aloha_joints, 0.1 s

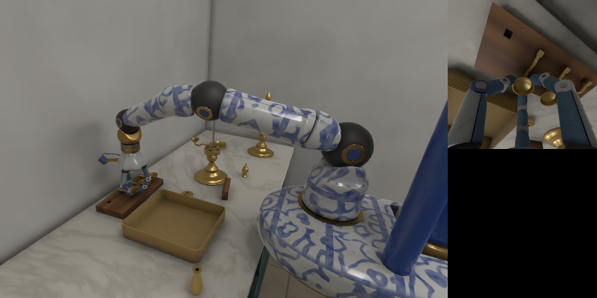R joints -13 73 -31 50 33 64 74, 686 4 59, 0 0 -100, 4 -100 0, 29, tips 0 -22 146, 21 11 146, -19 11 146. Torso joints 576. Base. Camera 150 614 555, 30 -87 -39, -93 -36 7
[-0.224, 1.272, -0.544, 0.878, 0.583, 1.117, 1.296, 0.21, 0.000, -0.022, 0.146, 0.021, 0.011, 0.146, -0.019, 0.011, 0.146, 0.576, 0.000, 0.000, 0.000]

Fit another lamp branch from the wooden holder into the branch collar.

[-0.224, 1.264, -0.545, 0.882, 0.581, 1.120, 1.294, 0.10, 0.000, -0.013, 0.143, 0.010, 0.006, 0.142, -0.007, 0.004, 0.141, 0.576, 0.000, 0.000, 0.000]
